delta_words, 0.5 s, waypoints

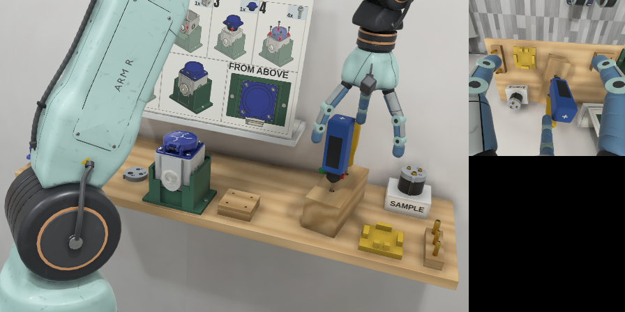R 236 359 813, 0 100 0, -70 0 72, 136, tips 0 -77 148, 66 38 148, -66 38 148. Base. Camera 591, 3 46 89, 100 -6 0

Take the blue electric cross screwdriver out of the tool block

R left 9 up 22 away 71 tipaway 0 close 31t500514499i484491498m516491498 B500500500
